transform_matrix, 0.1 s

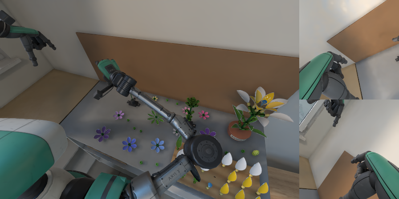R 548 3 372, 45 57 -69, 47 50 73, 72, tips 15 -12 123, 15 105 124, 6 44 75, -10 40 66, -22 39 60. L 504 205 494, 0 0 -100, -100 0 0, 72, tips 15 12 123, 15 -105 124, 6 -44 75, -10 -40 66, -21 -39 60. Base. Camera 101 -352 761, 61 20 -76, 19 -98 -10
right matrix: -0.756 0.471 0.453 0.548 0.653 0.501 0.568 0.003 0.041 0.726 -0.687 0.372; gripper: 0.072; thumb: 0.015 -0.012 0.123; index: 0.015 0.105 0.124; middle: 0.006 0.044 0.075; ring: -0.010 0.040 0.066; little: -0.022 0.039 0.060
left matrix: 0.001 -1.000 0.002 0.504 -1.000 -0.001 -0.003 0.205 0.003 -0.002 -1.000 0.494; gripper: 0.072; thumb: 0.015 0.012 0.123; index: 0.015 -0.105 0.124; middle: 0.006 -0.044 0.075; ring: -0.010 -0.040 0.066; little: -0.021 -0.039 0.060
base: 0.000 0.000 0.000

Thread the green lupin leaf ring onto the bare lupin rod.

right matrix: -0.627 0.758 0.180 0.528 0.698 0.445 0.562 -0.013 0.345 0.478 -0.808 0.324; index: 0.015 0.106 0.124; middle: 0.007 0.043 0.075; ring: -0.010 0.040 0.067; little: -0.021 0.039 0.060
left index: 0.015 -0.106 0.124; middle: 0.006 -0.043 0.075
